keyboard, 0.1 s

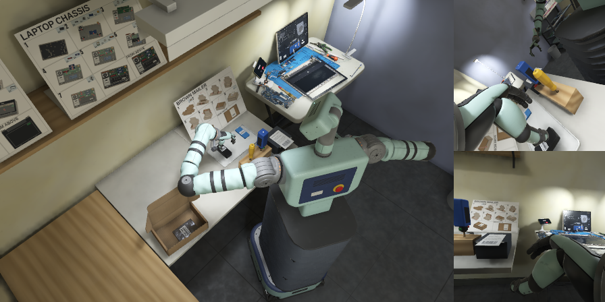R 532 1497 1150, -73 67 -10, -34 -23 91, 54, tips 13 6 105, 18 73 105, 4 73 105. L 13 1399 1057, 8 100 5, -85 10 -52, 55, tips 13 -5 104, 17 -73 105, 3 -73 106. Base. Camera 1597, 1 81 59, 100 -1 0

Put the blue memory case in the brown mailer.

L> d9 f8 w26 k1 q1
